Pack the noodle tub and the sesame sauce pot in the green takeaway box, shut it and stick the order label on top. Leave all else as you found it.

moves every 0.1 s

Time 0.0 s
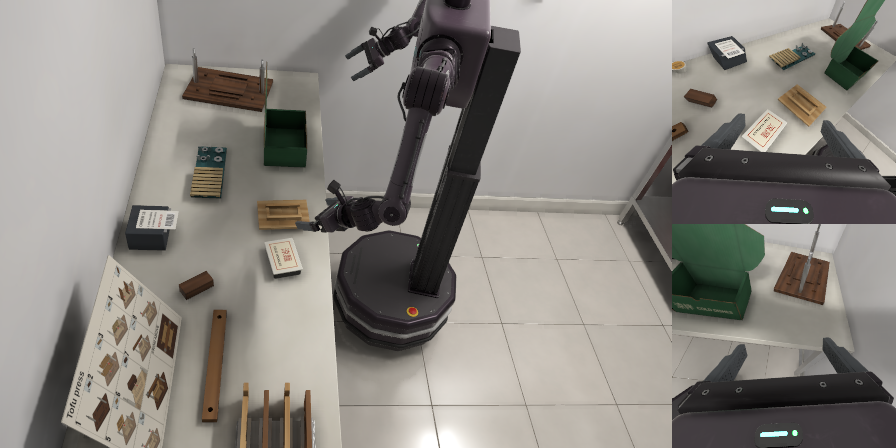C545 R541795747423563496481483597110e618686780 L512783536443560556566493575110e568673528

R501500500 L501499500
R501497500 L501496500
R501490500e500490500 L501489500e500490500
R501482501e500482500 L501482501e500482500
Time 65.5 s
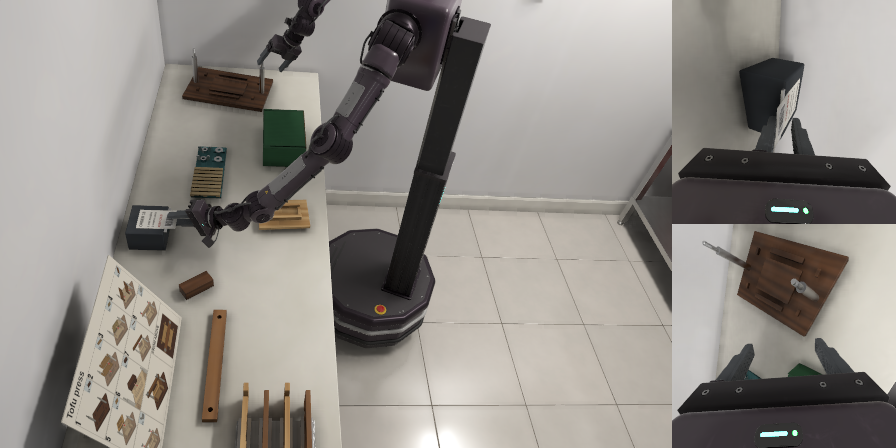C545 R466793734448585507580546539088e551692770 L408822557408534520465406499014e522742562

hold
hold
hold
hold
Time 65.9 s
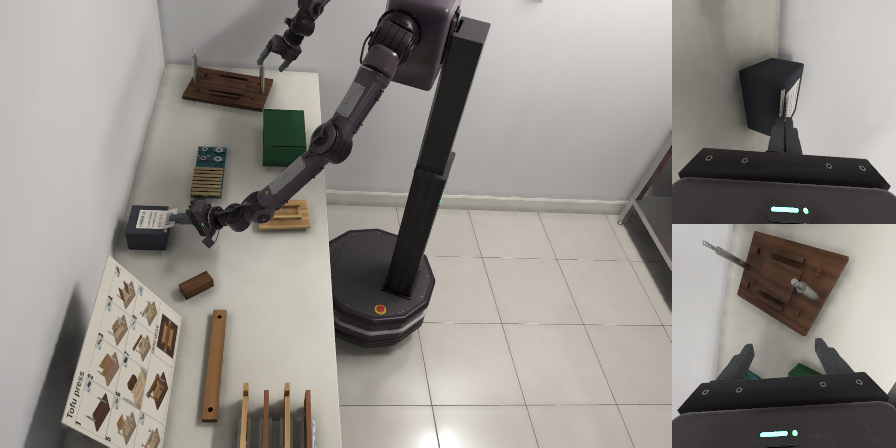C545 R466793734448585507580546539088e551692770 L408822557408533520466406498000e522742563

hold
hold
L503490500
L506480499
L511467498500500502500
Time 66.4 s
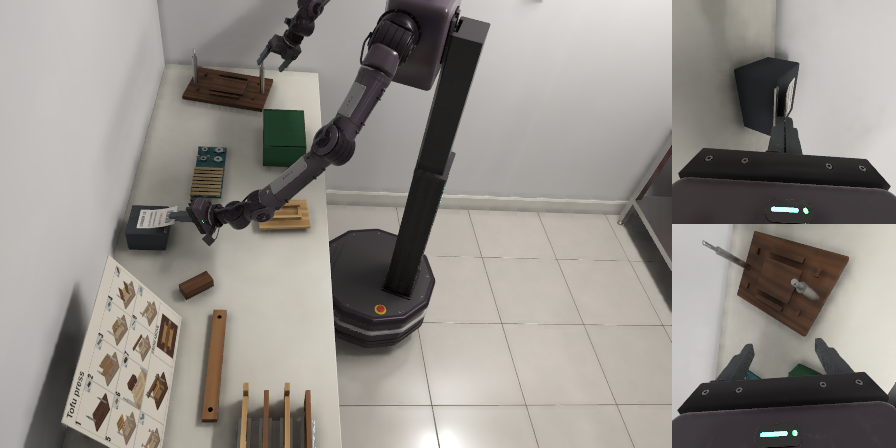C545 R466794734448585507580546539088e551692770 L408818557408533520466406498000e525739557

L513456498500500505500
L516455502500500505500
L519460508500500504500
L523471519500501504500e507474481
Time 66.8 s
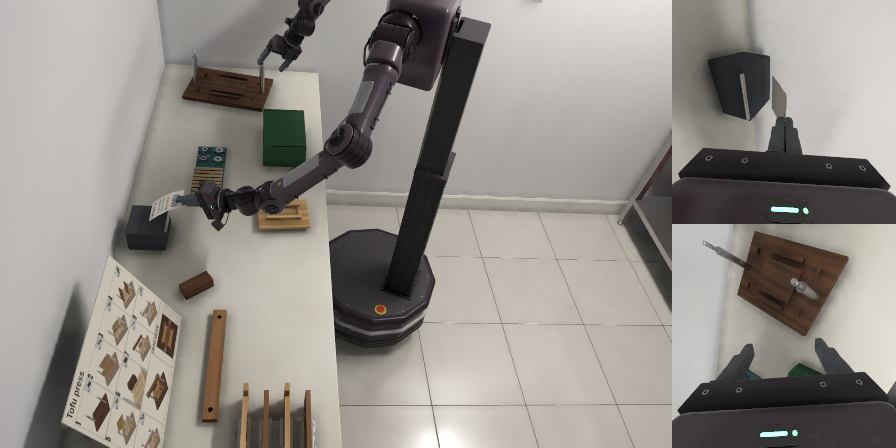C545 R466793734448585507580546539088e551692770 L415800558406528519472404499000e533725541

L527482529
L531492537
L533497541500500501500
L533499542
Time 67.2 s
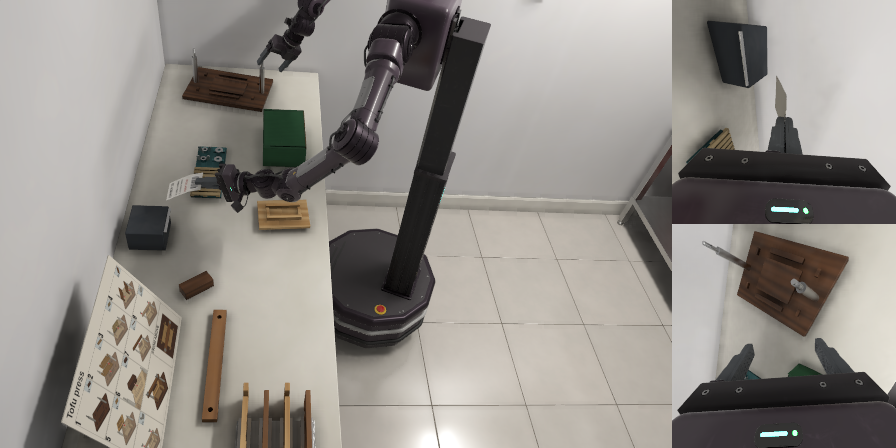C545 R466794734448585507580546539088e551692770 L428795573405526520474404499000e536719537

L533499542
L533499542500499501500
L533499543
L533499543
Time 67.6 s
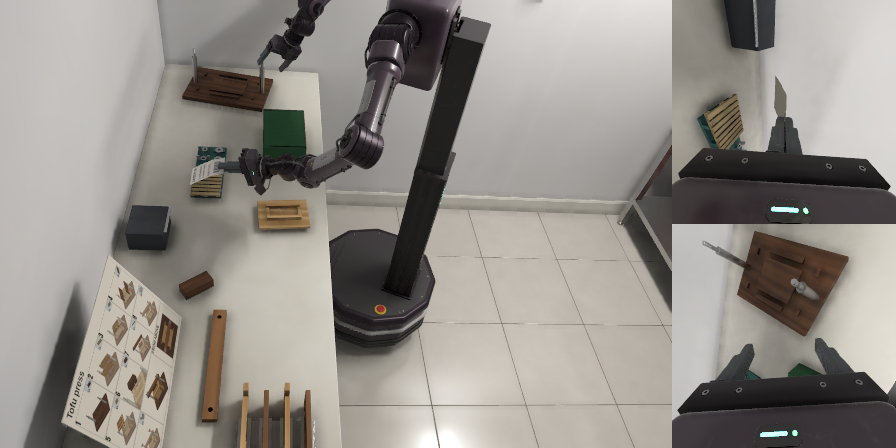C545 R466793734448585507580546539088e551692770 L441795593405525518474403498000e540724538

L534499542
L534499542500500500500
L533500543
L533499543e511526519
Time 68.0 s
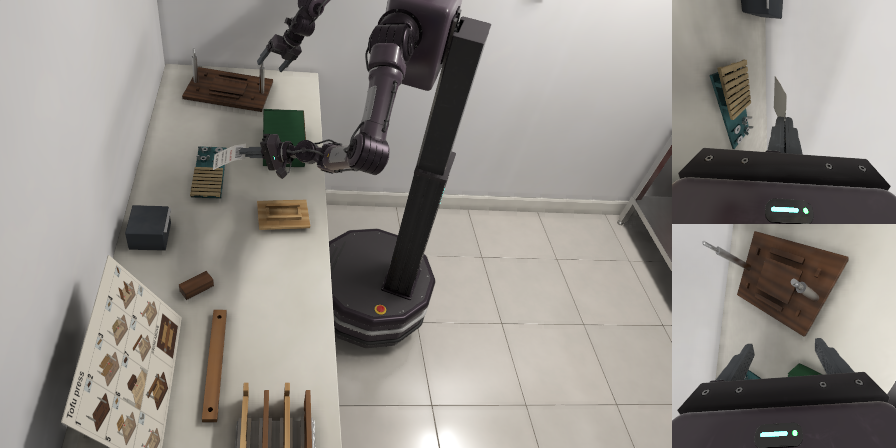C545 R466793734448585507580546539088e551692770 L456796612405526518474404499000e545734544

L533498542
L533499542
L533500542
L533500542
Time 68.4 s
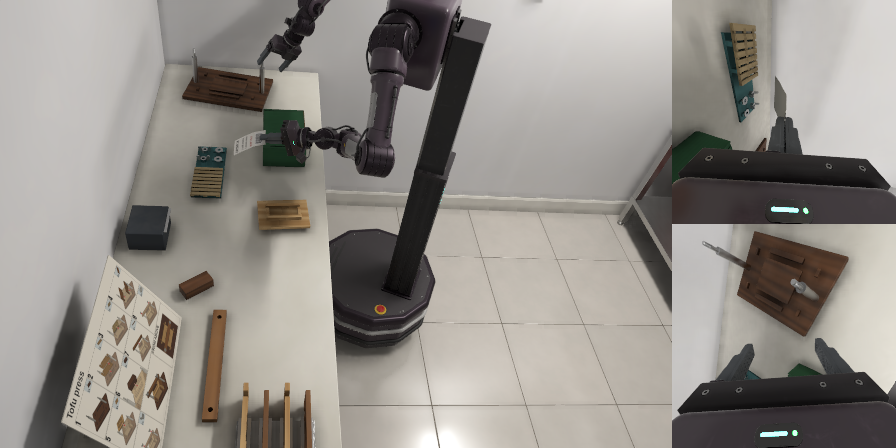C545 R466793734448585507580546539088e551692770 L469795631405525518474403499000e552745554

L533499542500499500500
L533499542
L533500542
L533500541e526516537
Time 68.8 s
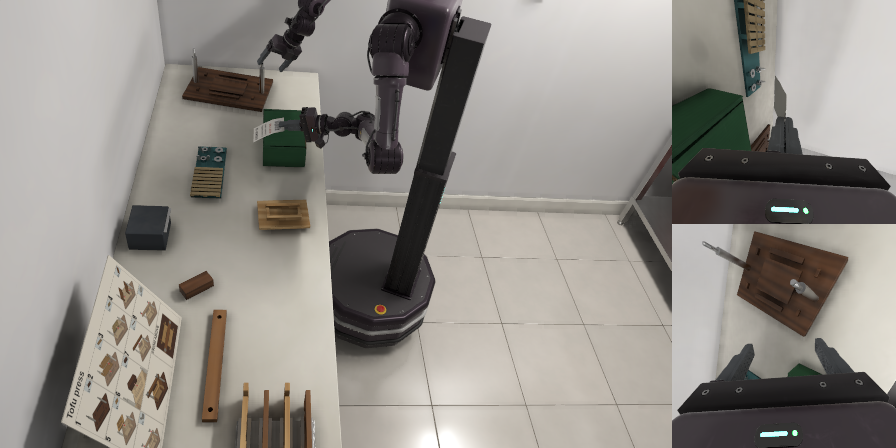C545 R466793734448585507580546539088e551692770 L483795651405526517474404498000e561755570

L533499541e535512540
L533500541e542506542
L533500541e538502543
L533500540e529500542
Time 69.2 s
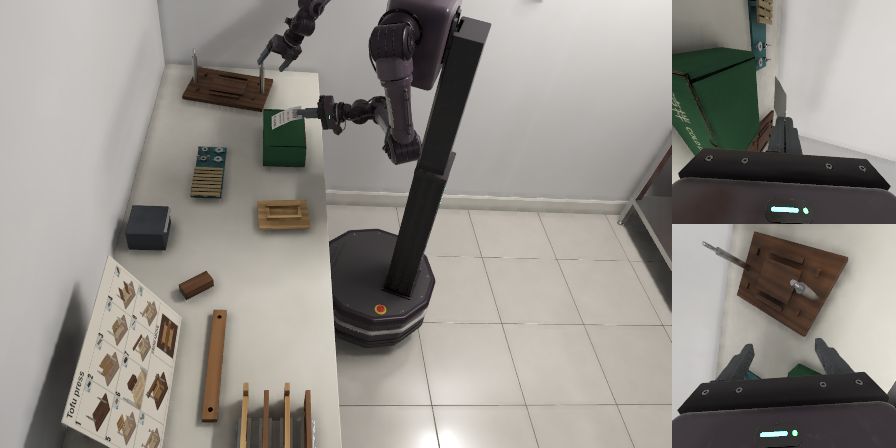C545 R466793734448585507580546539088e551692770 L497795670405525517474403498000e577758589

L531499538e527496540
L518499522501500500500e518495526
L506500505
hold
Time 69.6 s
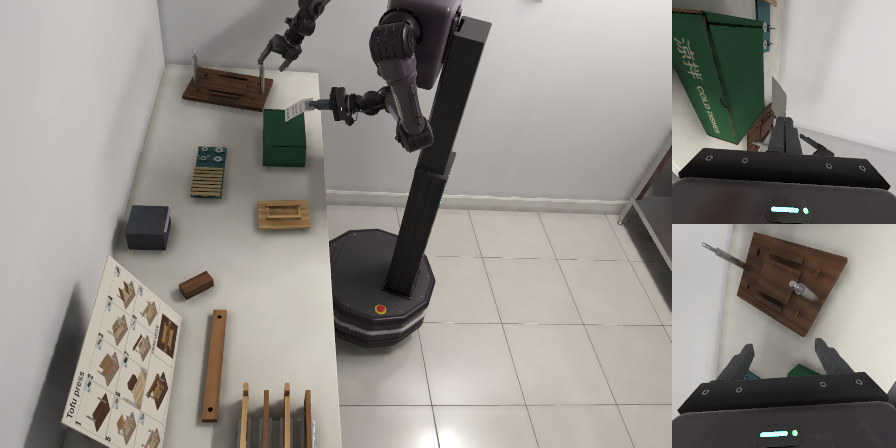C545 R466794735448585507580546539088e551692770 L505795681405525517474403498000e585757600

L500500497500500500500
hold
L498502499
L486514498500500499500
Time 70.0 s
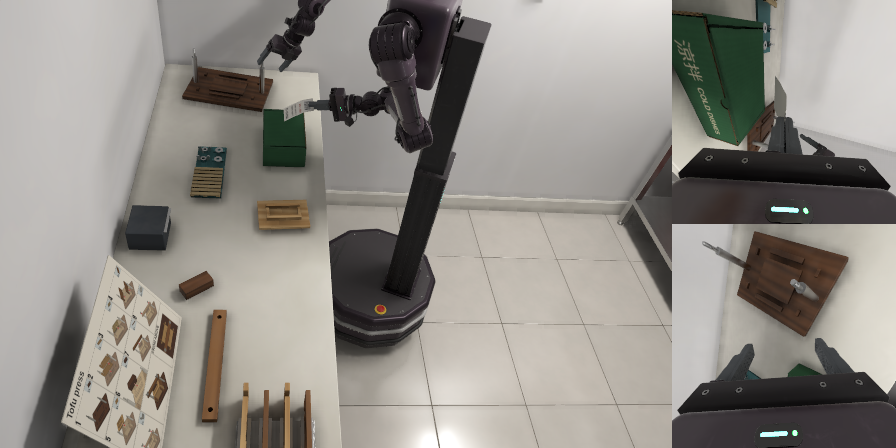C545 R466793734448585507580546539088e551692770 L505796681405525517474403498000e585757600

L473527496500500497500
L472531496501501494500
L480528496501501491500
L490521497500500488500
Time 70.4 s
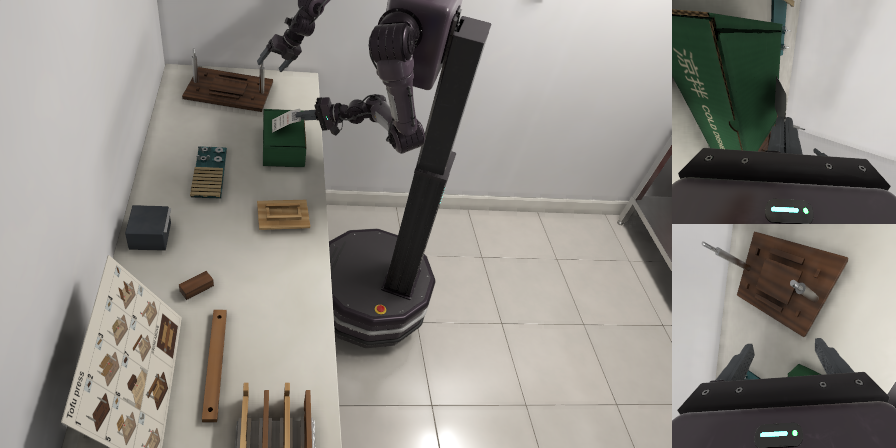C545 R466794734448585507580546539088e551692770 L494809680407533518466406497000e579759601

L498514498500500485500
L501508499501500484500
L501505499501500483500
L500504499501500483500
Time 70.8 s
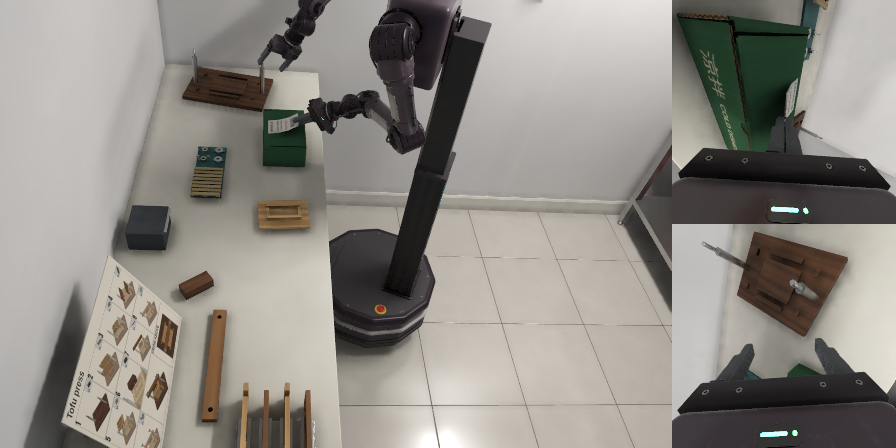C545 R466793734448585507580546539088e551692770 L493813679418554518444417496000e579759600

L500504499501500483500
L500505499501500484500
L499505499501500486500
L500505499501500491500
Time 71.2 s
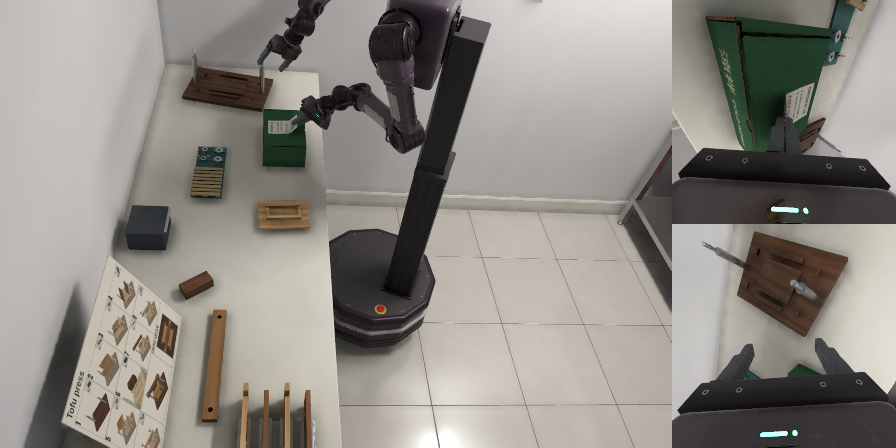C545 R466794734448585507580546539088e551692770 L493816680433572519426433494000e579759601

L501506498500500496513
hold
hold
hold
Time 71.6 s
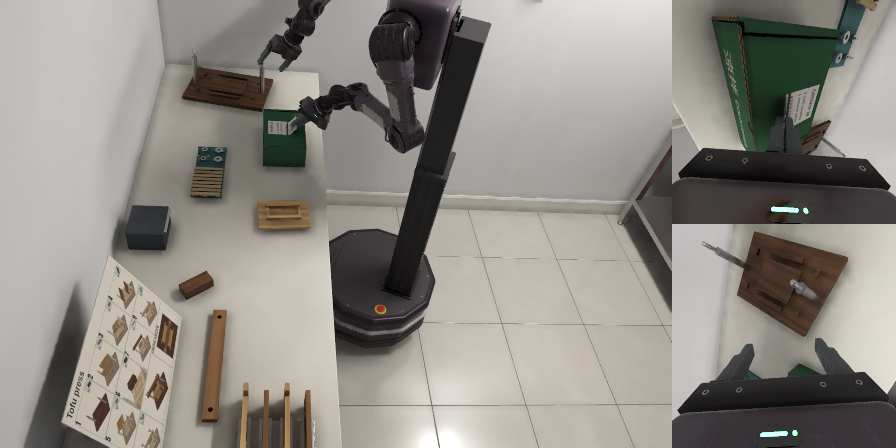C545 R466794734448585507580546539088e551692770 L493817679436574520424436494009e579759602

hold
hold
hold
L504495499
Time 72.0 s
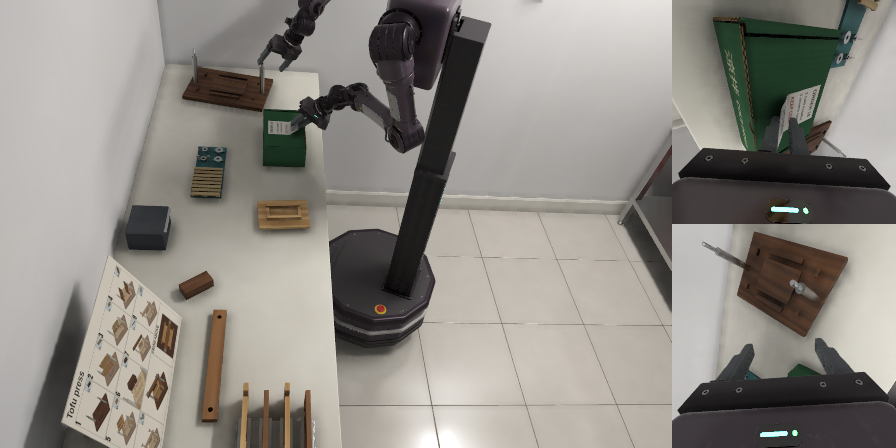C545 R466794734448585507580546539088e551692770 L493818679436574519424436494013e579759602

L507491499
L509489499
L509489499
L504490500499501500500
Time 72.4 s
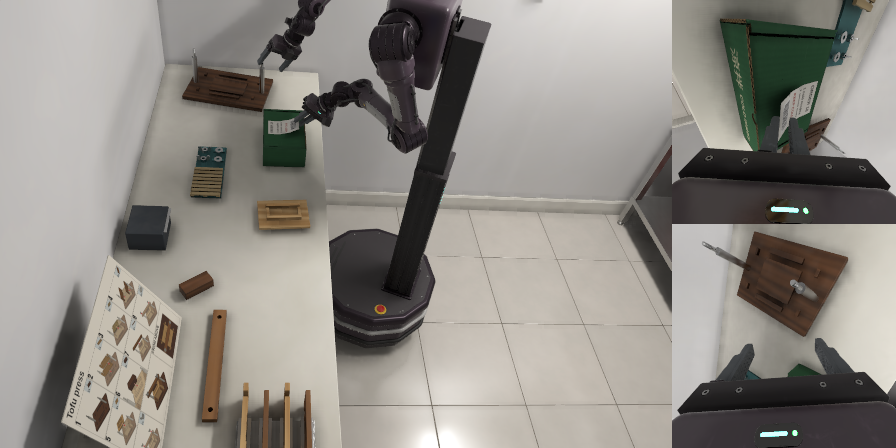C545 R466793734448585507580546539088e551692770 L496813679436574519424436494013e581758601

L497490500497502500500
L487490500494503500500
L479491499491504501500
L474491499489505501500
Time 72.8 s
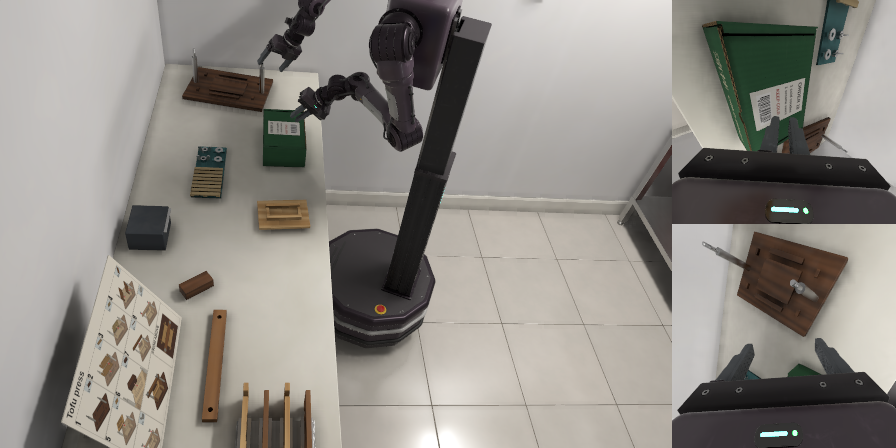C545 R466793734448585507580546539088e551692770 L491809680436576516424435504013e577760605

L476492499490504501500
L486494499494502501500
L496498498498501500500
hold
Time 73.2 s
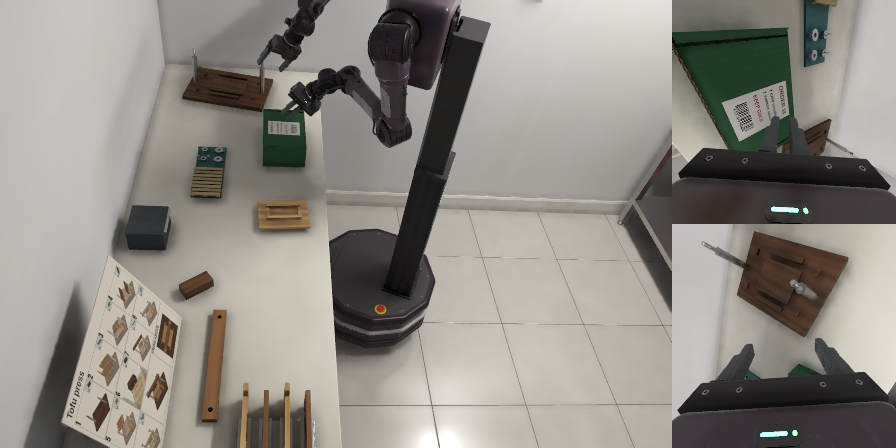C545 R466794734448585507580546539088e551692770 L484807680437577511424436514013e571761609

hold
hold
hold
hold
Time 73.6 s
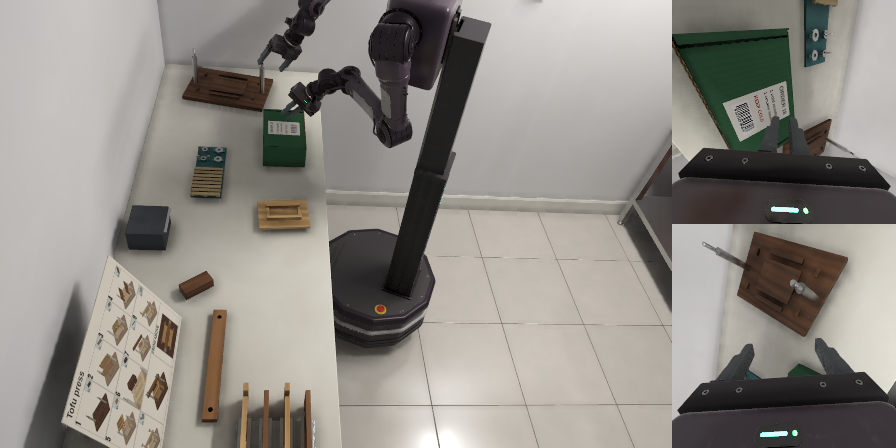C545 R466793734448585507580546539088e551692770 L484807679437577511424436514013e571761609

L499500497
hold
hold
hold
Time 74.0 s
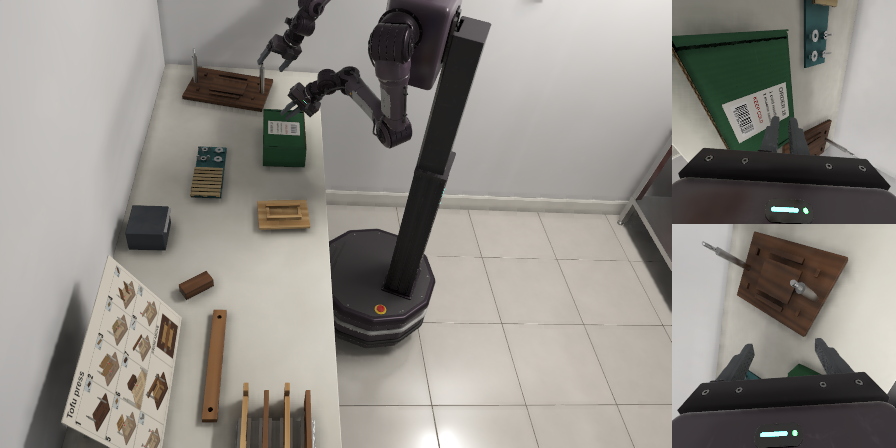C545 R466793734448585507580546539088e551692770 L484807679437577511424436513013e571761609

L488509499
L475519499
L472521499
L477519499
